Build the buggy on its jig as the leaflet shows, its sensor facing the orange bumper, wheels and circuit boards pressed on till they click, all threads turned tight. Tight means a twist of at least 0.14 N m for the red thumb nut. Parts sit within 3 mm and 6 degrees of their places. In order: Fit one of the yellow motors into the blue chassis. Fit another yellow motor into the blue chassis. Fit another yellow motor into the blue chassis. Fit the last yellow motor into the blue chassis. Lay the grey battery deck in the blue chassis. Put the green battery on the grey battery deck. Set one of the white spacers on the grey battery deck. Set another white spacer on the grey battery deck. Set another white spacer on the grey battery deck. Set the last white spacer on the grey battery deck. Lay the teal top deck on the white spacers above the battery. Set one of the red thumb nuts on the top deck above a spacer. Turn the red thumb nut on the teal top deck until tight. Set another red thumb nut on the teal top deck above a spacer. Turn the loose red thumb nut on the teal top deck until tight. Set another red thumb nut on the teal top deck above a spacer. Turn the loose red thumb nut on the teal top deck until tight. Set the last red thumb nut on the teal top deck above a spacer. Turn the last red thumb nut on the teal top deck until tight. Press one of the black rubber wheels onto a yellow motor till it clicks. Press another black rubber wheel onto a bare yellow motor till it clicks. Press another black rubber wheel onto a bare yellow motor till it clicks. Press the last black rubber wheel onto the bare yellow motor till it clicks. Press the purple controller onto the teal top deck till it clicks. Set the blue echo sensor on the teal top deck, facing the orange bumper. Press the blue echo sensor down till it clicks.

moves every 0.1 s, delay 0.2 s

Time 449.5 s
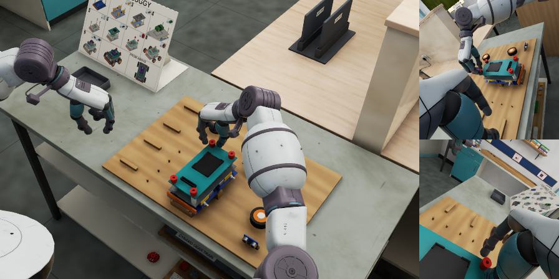C547 R496759489492599506424490564006t510537654i537572656m509556587e534732363 L418735476498600501401498490014t521466653i523418655m509445593e286717467

Rt509510499i493489497
Rt509506499i494492497
Rt509505499i495493497
Rt510505499i495493497
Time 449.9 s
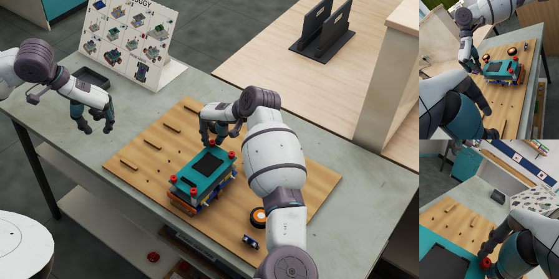C547 R496759489492599506424490564000t509544654i537565656m509556587e534732363 L418735476498600501401498490014t521466653i523418655m509445593e286717467

Rt512506499i495493497
Rt512506498i494493496
Rt512507498i494492496
Rt512508497i495491496
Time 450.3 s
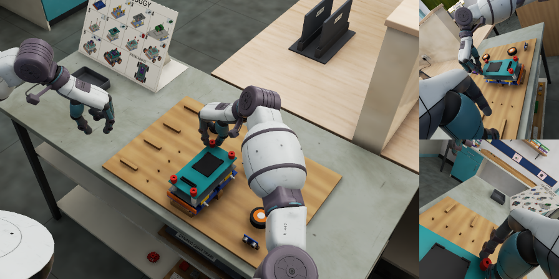C547 R496759489492599506424490564000t511542654i534568656m509556587e534732363 L418735476498600501401498490014t521466653i523418655m509445593e286717467

Ri496490496
Rt508510497
Rt503498500i498501500
Rt502495500i500504500
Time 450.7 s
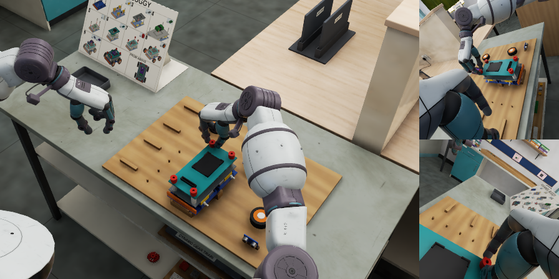C547 R496760489492599506424490564005t520538653i526571656m509556587e534732363 L419735476498600501401498490014t521466653i523418655m509445593e286717467

Rt500495500
Rt495498500i506502500
Rt488503500i511498500
Rt485507500i514494500
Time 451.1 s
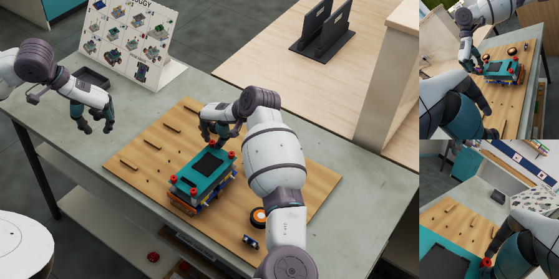C547 R496759489492599506424490564012t523533653i524574655m509556587e534732363 L418735476498600501401498490014t521466653i523418655m509445593e286717467

Rt488509500i510492500
Rt496509500i503492499
Rt505510500i497490498
Rt510510499i494489497
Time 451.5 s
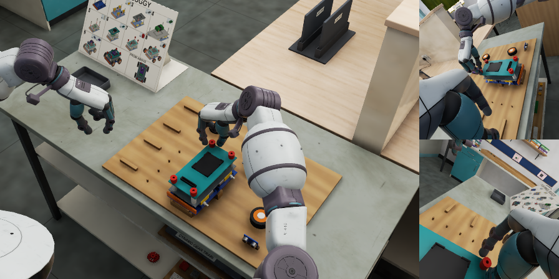C547 R496759489492599506424490564004t508539654i539570656m509556587e534732363 L418735476498600501401498490014t521466653i523418655m509445593e286717467

Rt510505500i495492498
Rt509504499i495493497
Rt509504499i495493497
Rt510505498i494493496
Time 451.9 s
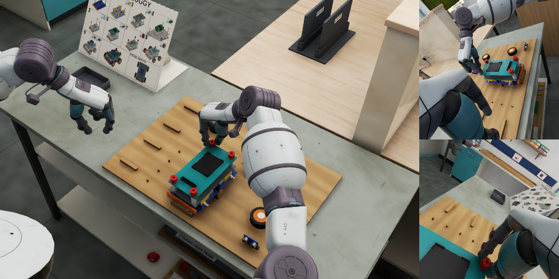C547 R496759489492599506424490564000t510545654i537565656m509556587e534732363 L418735476498600501401498490014t521466653i523418655m509445593e286717467

Rt511506498i494493496
Rt512507498i494493496
Rt513508498i495492497
Ri495491497
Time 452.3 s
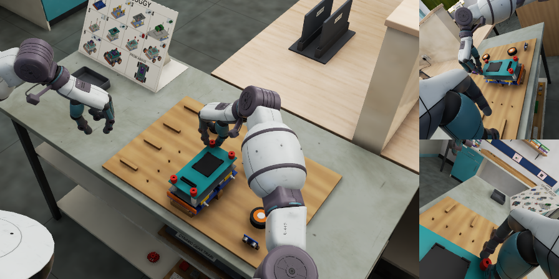C547 R496759489492599506424490564001t512541653i532568656m509556587e534732363 L418735476498600501401498490014t521466653i523418655m509445593e286717467

Rt511510497
Rt505499500i498500500
Rt503496500i499503500
R499500499t502495500i500504499
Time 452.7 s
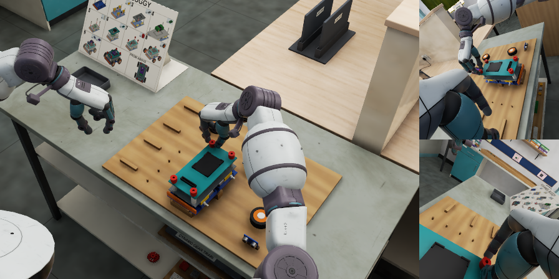C547 R496759489492599506424490564005t520538654i524572656m509556587e534732363 L419735476498600501401498490014t521466653i523418655m509445593e286717467

Rt498497500i503502499
Rt491501500i509499500
Rt486505500i514495500
Rt486509500i513492500
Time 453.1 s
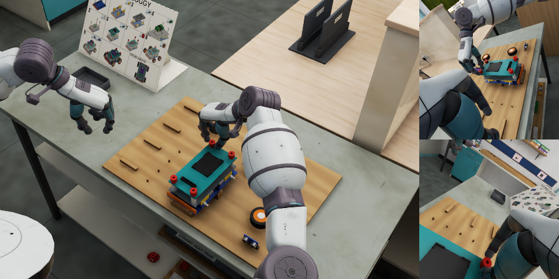C547 R496759489492599506424490564012t522533654i525575655m509556587e534732363 L418735476498600501401498490014t521466653i523418655m509445593e286717467

Rt493509499i507492499
Rt502510499i499491498
Rt508510499i494489497
Rt509509499i493490497
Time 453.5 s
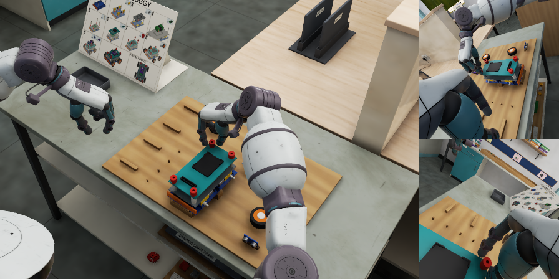C547 R496759489492599506424490564000t507542653i540567655m509556587e534732363 L418735476498600501401498490014t521466653i523418655m509445593e286717467

Rt509505500i495493498
Rt509504500i495493498
Rt510505499i495493497
Rt511505498i494493496
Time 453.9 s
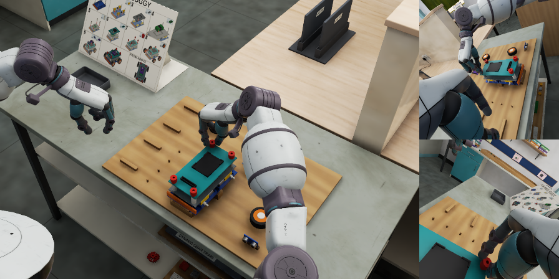C547 R496759489492599506424490564000t510544654i536565655m509556587e534732363 L418735476498600501401498490014t521466653i523418655m509445593e286717467

Rt511506498i494493496
Rt512507497i494492496
Rt511509497i495491496
Rt510510497
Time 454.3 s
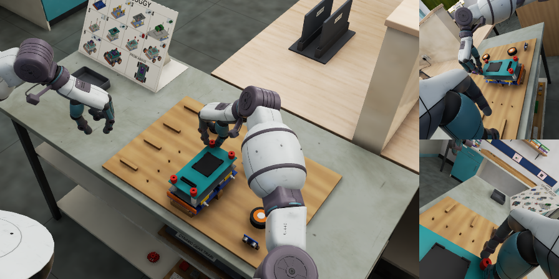C547 R496759489492599506424490564002t514540654i532569656m509556587e534732363 L418735476498600501401498490014t521466653i523418655m509445593e286717467

Ri499490497
Rt504498500i498502500
Rt503495500i498504500
Rt501495500i501504500
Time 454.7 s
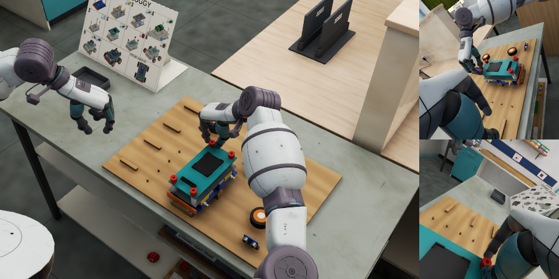C547 R496760489492599506424490564006t520538653i525571656m509556587e534733363 L419735476498600501401498490014t521466653i523418655m509445593e286717467

Rt494498500i507501500
Rt487504500i512497500
Rt485508500i514493500
Rt489509500i509492500
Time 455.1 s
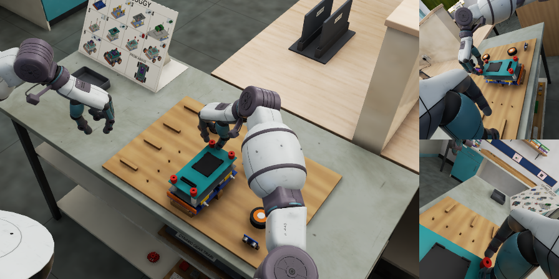C547 R496759489492599506424490564012t521533654i526575656m509556587e534732363 L418735476498600501401498490014t521466653i523418655m509445593e286717467

Rt498509500i502491499
Rt506510499i495489497
Rt509510499i493489497
Rt509505500i494492498
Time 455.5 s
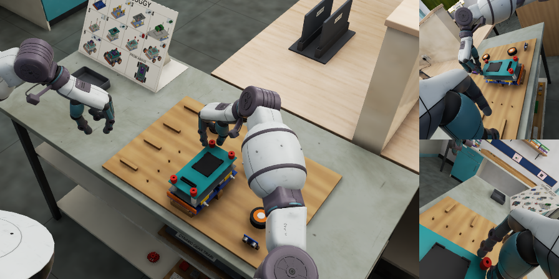C547 R496759489492599506424490564000t507542654i540567656m509556587e534732363 L418735476498600501401498490014t521466653i523418655m509445593e286717467

Rt509505499i495493497
Rt510505499i495493497
Rt511505498i495493496
Rt512506498i494493496
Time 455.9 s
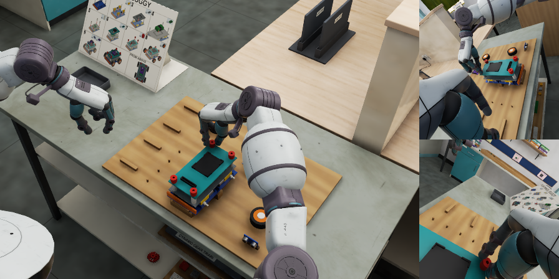C547 R496759489492599506424490564000t510543654i535566656m509556587e534733363 L418735476498600501401498490014t521466653i523418655m509445593e286717467

Rt513507498i494492496
Rt513508498i495491496
Rt512509497i496490496
hold
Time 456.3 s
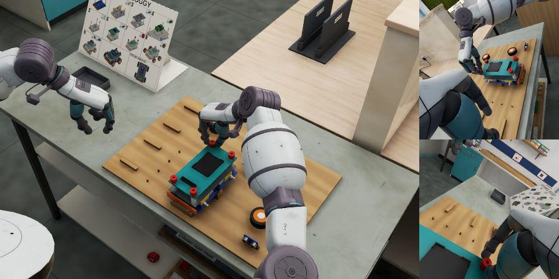C547 R496760489492599506424490564003t514539653i530570656m509556587e534733363 L418735476498600501401498490014t521466653i523418655m509445593e286717467

Rt504499500i498500500
Rt501496500i499503500
Rt500495500i500504500
Rt496497500i504502499
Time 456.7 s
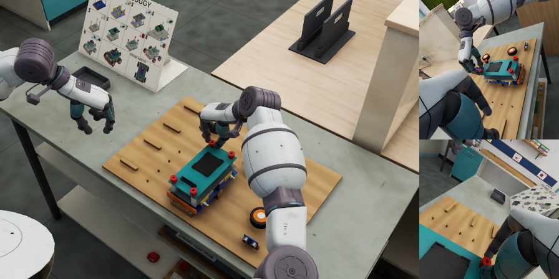C547 R496760489492599506424490564006t522537653i524572656m509556587e534733363 L419735476498600501401498490014t521466653i523418655m509445593e286717467

Rt489501500i510499500
Rt485506500i514494500
Rt487509500i512492500
Rt495509500i505492499
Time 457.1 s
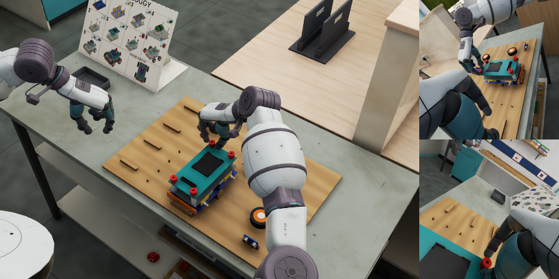C547 R496759489492599506424490564011t515534654i531574656m509556587e534732363 L418735476498600501401498490014t521466653i523418655m509445593e286717467

Rt504510499i498491498
Rt509510499i494489497
Rt510506500i494492498
hold
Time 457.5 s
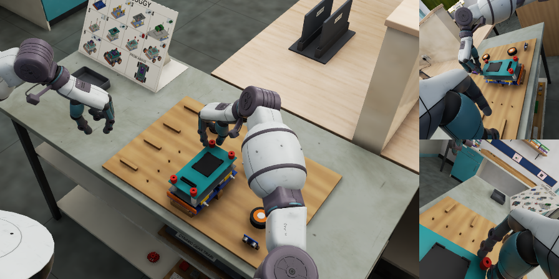C547 R496759489492599506424490564000t508544654i539565655m509556587e534732363 L418735476498600501401498490014t521466653i523418655m509445593e286717467

Rt509504499i495493497
Rt510505499i495493497
Rt511505498i494493496
Rt512506498i494493496
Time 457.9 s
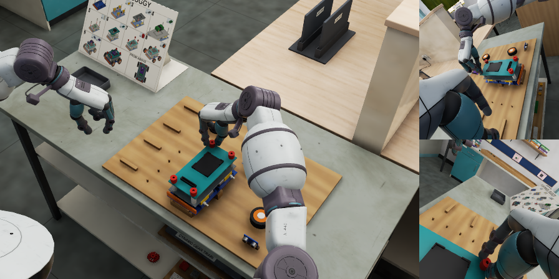C547 R496759489492599506424490564000t511543654i535566656m509556587e534732363 L418735476498600501401498490014t521466653i523418655m509445593e286717467

Rt512507497i494492496
Rt512509497
Ri497490497
Rt506500500i498500500
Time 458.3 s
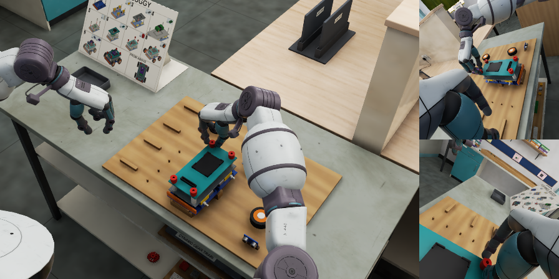C547 R496760489492599506424490564005t517538653i527571656m509556587e534733363 L418735476498600501401498490014t521466653i523418655m509445593e286717467

Rt504497500i499502500
Rt502495500i499504499
Rt499497500i502503499
Rt492500500i508500500
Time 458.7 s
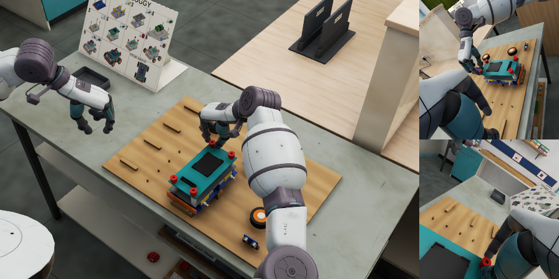C547 R496759489492599506424490564008t522536653i524573656m509556587e534732363 L419735476498600501401498490014t521466653i523418655m509445593e286717467

Rt486505500i513496500
Rt485508500i513492500
Rt491509500i508492500
Rt500509500i500491499
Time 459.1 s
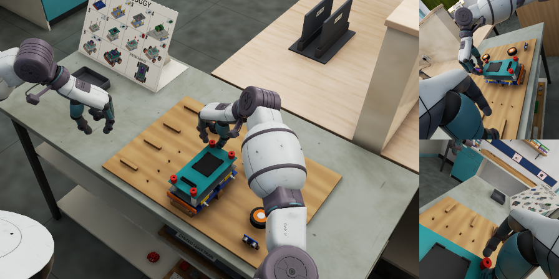C547 R496759489492599506424490564009t512536654i534573656m509556587e534733363 L418735476498600501401498490014t521466653i523418655m509445593e286717467

Rt508510499i495489497
Rt509510499i493489497
Rt510505500i495492498
Ri495493497
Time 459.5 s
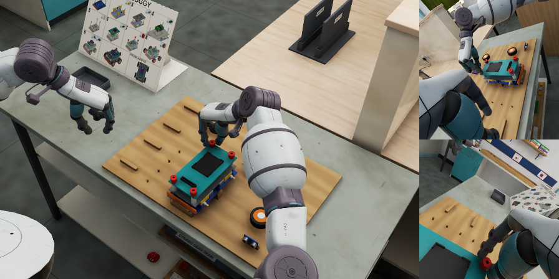C547 R496759489492599506424490564000t508544654i538565655m509556587e534732363 L418735476498600501401498490014t521466653i523418655m509445593e286717467

Rt510505499i495493497
Rt510506498i494493496
Rt512507497i495494496
Rt513509497i495494496
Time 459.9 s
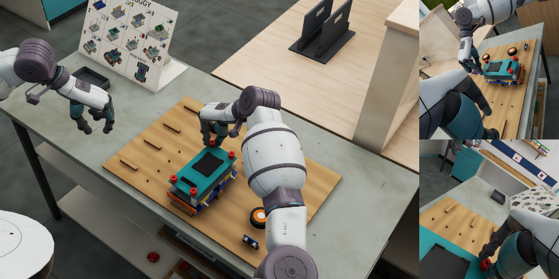C547 R496759489492599506424490564000t511541654i535565656m509556587e534732363 L418735476498600501401498490014t521466653i523418655m509445593e286717467

Rt512510497i495493496
Rt511510497
hold
Rt504498500i498501500
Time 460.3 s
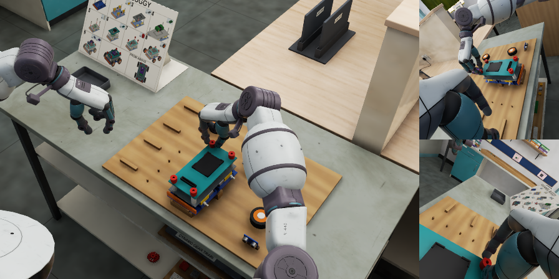C547 R496760489492599506424490564004t518539653i528570656m509556587e534733363 L419735476498600501401498490014t521466653i523418655m509445593e286717467

Rt503495500i499504500
Rt501496500
Rt495498500i506502500
Rt488503500i511498500
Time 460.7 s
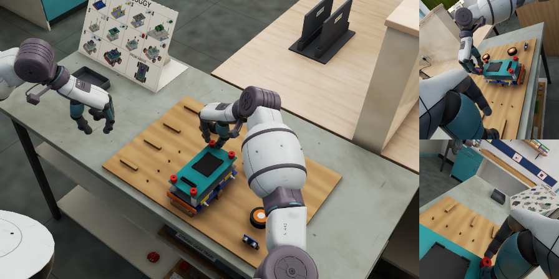C547 R496760489492599506424490564009t522535654i524573656m509556587e534733363 L419735476498600501401498490014t521466653i523418655m509445593e286717467

Rt485507500i514494500
Rt488509500i510492499
Rt496509500i503492499
Rt505510499i497490498
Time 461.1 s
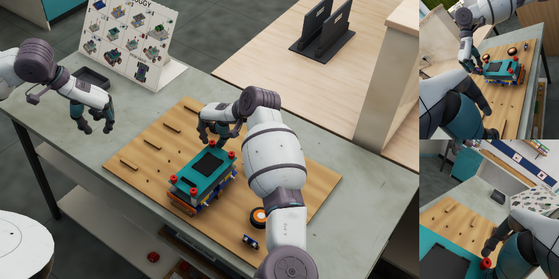C547 R496759489492599506424490564008t512536654i535572656m509556587e534732363 L418735476498600501401498490014t521466653i523418655m509445593e286717467

Rt509510499i494489497
Rt510505500i495492498
hold
Rt510505499i495493497
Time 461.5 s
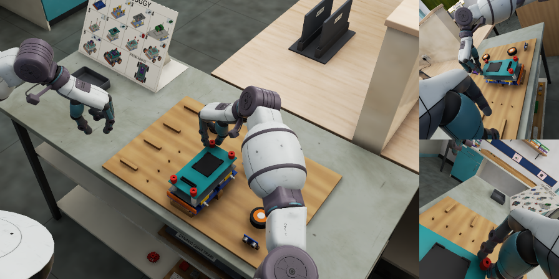C547 R496759489492599506424490564000t509545653i538564655m509556587e534732363 L418735476498600501401498490014t521466653i523418655m509445593e286717467

R500501500t510505498i494494496
Rt512505498i494494496
Rt513506498i494493496
Rt513508498i494492497
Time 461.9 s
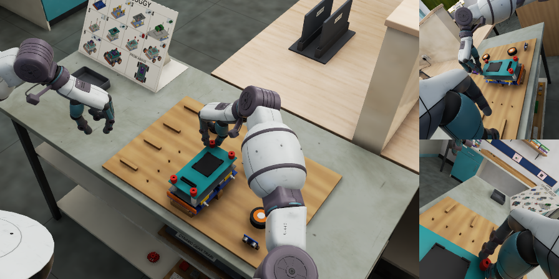C547 R496759489492599506424490564000t511542653i535566656m509556587e534733363 L418735476498600501401498490014t521466653i523418655m509445593e286717467

Rt512509498i495491497
Rt511510497
Rt505499500i498500500
Rt503496500i499502499
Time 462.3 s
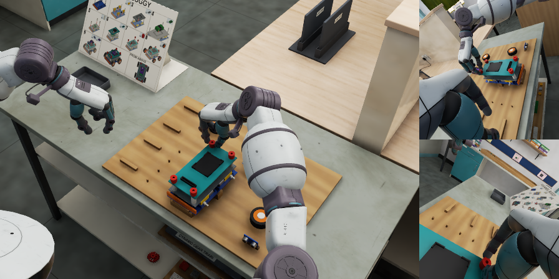C547 R496760489492599506424490564005t518538654i526571656m509556587e534733363 L418735476498600501401498490014t521466653i523418655m509445593e286717467

Rt501495500i499503499
Rt498497500i503502499
Rt491500500i509500500
Rt486505500i514495500
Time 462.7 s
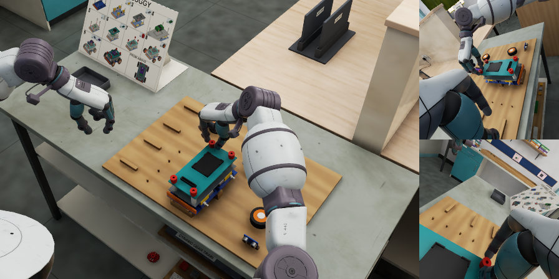C547 R496760489492599506424490564011t523534654i524574655m509556587e534733363 L418735476498600501401498490014t521466653i523418655m509445593e286717467

Rt486509500i513492500
Rt493509500i507492500
Rt502510499i499491498
Rt508510499i494489497
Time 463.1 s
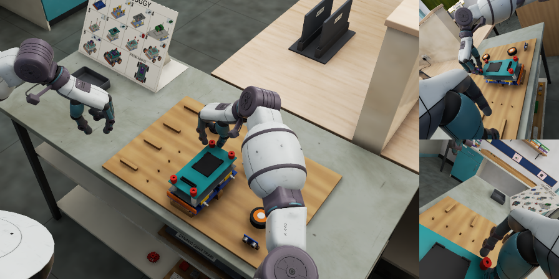C547 R496760489492599506424490564006t509537654i538571656m509556587e534733363 L418735476498600501401498490014t521466653i523418655m509445593e286717467

Rt509509499i493489497
Rt509504500i495493498
Ri495493497
Rt510505499i495494497
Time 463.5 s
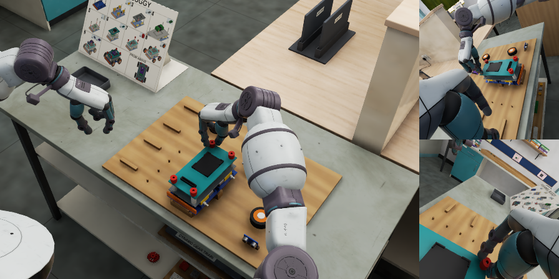C547 R496760489492599506424490564000t510545654i537564655m509556587e534733363 L418735476498600501401498490014t521466653i523418655m509445593e286717467

Rt511505498i494494496
Rt511506497i493493496
Rt512507497i494492496
Rt512508498i495491497
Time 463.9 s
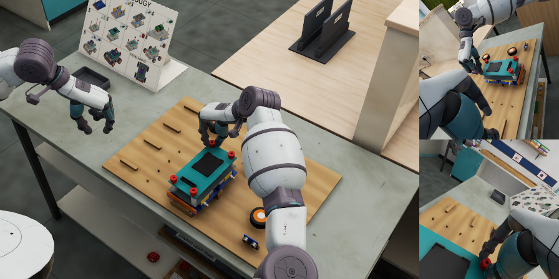C547 R496759489492599506424490564000t512542654i534567656m509556587e534733363 L418735476498600501401498490014t521466653i523418655m509445593e286717467

Ri497490497
hold
Rt503498500i498502500
Rt502495499i499504499
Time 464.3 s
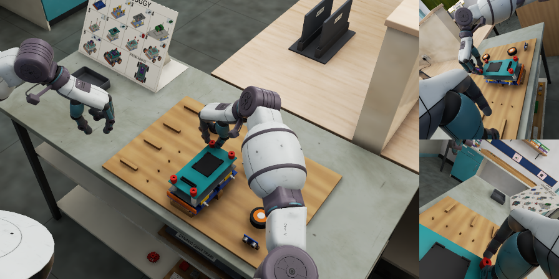C547 R496760489492599506424490564006t520538654i526571656m509556587e534733363 L419735476498600501401498490014t521466653i523418655m509445593e286717467

Rt500496499i501504499
Rt494499500i506501500
Rt487504500i512497500
Rt485508500i514493500
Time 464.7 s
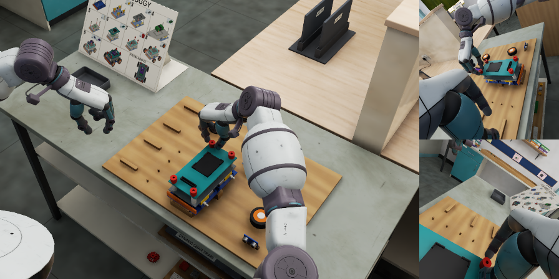C547 R496759489492599506424490564012t522533653i525575655m509556587e534733363 L418735476498600501401498490014t521466653i523418655m509445593e286717467

Rt490509500i510492500
Rt499509500i502491499
Rt506510500i495489498
Rt510510499i493489497
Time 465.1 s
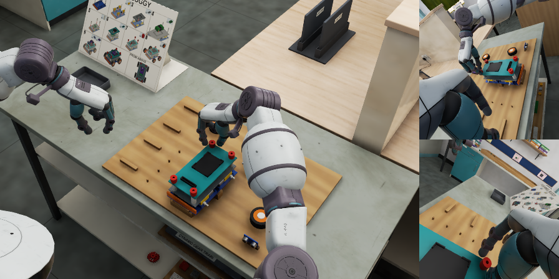C547 R496760489492599506424490564001t506541653i540568656m509556587e534733363 L418735476498600501401498490014t521466653i523418655m509445593e286717467

Rt510505500i495492498
Ri495493497
Rt510505499i495493497
Rt511506498i494494496
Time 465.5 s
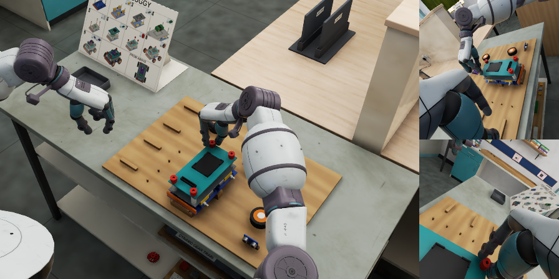C547 R496759489492599506424490564000t509544654i537565656m509556587e534733363 L418735476498600501401498490014t521466653i523418655m509445593e286717467

Rt513507498i494495497
Rt514507498i494494496
Rt513508498i495492496
Rt512509497i496490496
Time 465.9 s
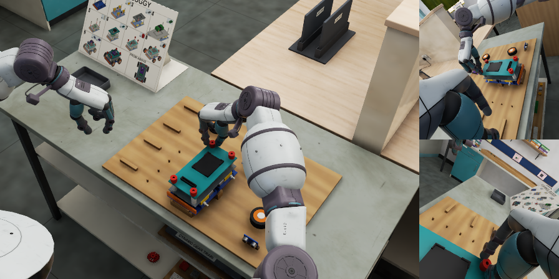C547 R496760489492599506424490564001t512541653i532568656m509556587e534733363 L418735476498600501401498490014t521466653i523418655m509445593e286717467

hold
Rt507497500i498501500
Rt506494501i500504500
Ri500505500
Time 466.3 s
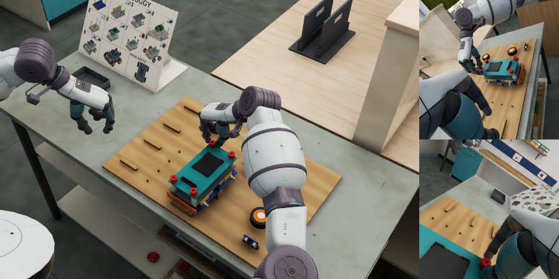C547 R496760489492599506424490564004t517539653i524571655m509556587e534733363 L419735476498600500401498490014t521466653i523418655m509445593e286717467

Rt498497500i504503500
Rt489502500i510499500
Rt485506500i514494500
Rt487509500i512492500
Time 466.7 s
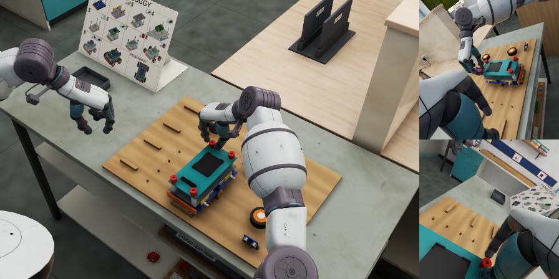C547 R496759489492599506424490564012t522534654i525575656m509556587e534733363 L418735476498600501401498490014t521466653i523418655m509445593e286717467

Rt495509499i505491499
Rt503510499i497490498
Rt508510499i493489497
Rt510506500
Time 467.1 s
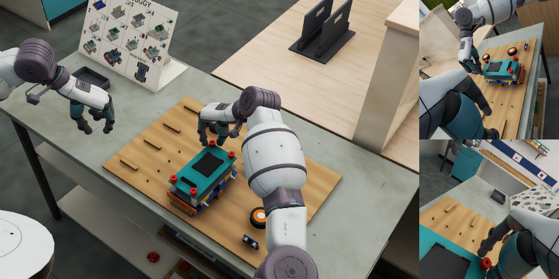C547 R496759489492599506424490564000t507542653i540566655m509556587e534733363 L418735476498600501401498490014t521466653i523418655m509445593e286717467

hold
Rt510505499i496493497
Rt511505499i495493497
Rt512505498i494493496
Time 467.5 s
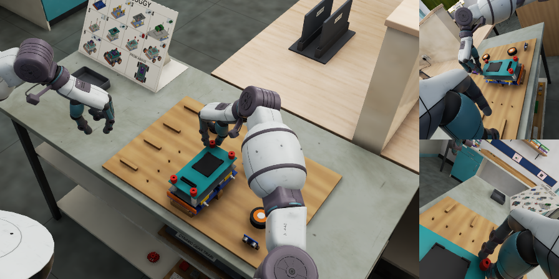C547 R496759489492599506424490564000t510543654i536566656m509556587e534732363 L418735476498600501401498490014t521466653i523418655m509445593e286717467

Rt513506498i494493496
Rt514506498i494493496
Rt515507498i495492497
Ri496491497
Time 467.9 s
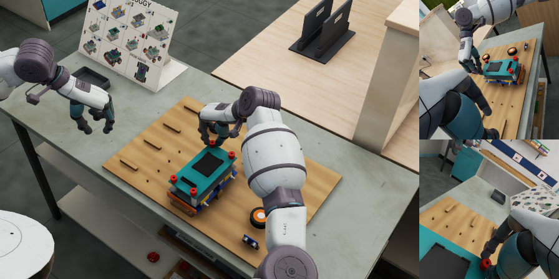C547 R496760489492599506424490564001t511541652i531568655m509556587e534733363 L418735476498600501401498490014t521466653i523418655m509445593e286717467

Rt511508498
Rt510504500i499496498
Rt510496501i500503500
Rt509493501i499506500
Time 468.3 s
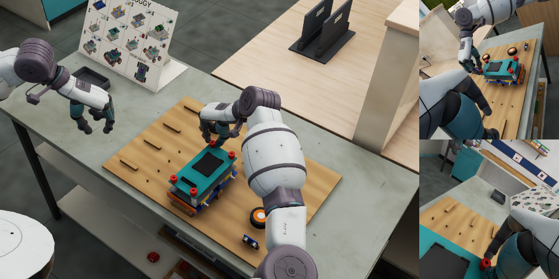C547 R496760489492599506424490564003t514539652i524570655m509556587e534733363 L418735476498600500401498490014t521466653i523418655m509445593e286717467

Ri500504500
Rt501497500
Rt499499500i501501500
hold
